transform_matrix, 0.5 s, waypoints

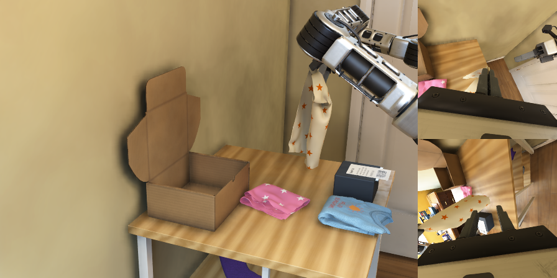R 589 -230 252, -5 62 -78, 24 -75 -61, 41. L 497 -37 358, 66 -28 -69, -26 -96 14, 2. Base. Camera -257 1237 652, 64 -69 -34, -74 -68 0
right matrix: 0.969 0.243 -0.054 0.589 0.223 -0.751 0.621 -0.230 0.110 -0.614 -0.782 0.252; gripper: 0.041
left matrix: 0.701 -0.258 0.665 0.497 -0.084 -0.956 -0.282 -0.037 0.708 0.142 -0.692 0.358; gripper: 0.002
base: 0.000 0.000 0.000

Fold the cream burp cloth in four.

right matrix: 0.958 0.286 0.000 0.596 0.269 -0.900 0.344 -0.278 0.098 -0.330 -0.939 0.201; gripper: 0.038
left matrix: 0.651 -0.507 0.565 0.508 -0.292 -0.855 -0.429 -0.102 0.700 0.115 -0.705 0.356
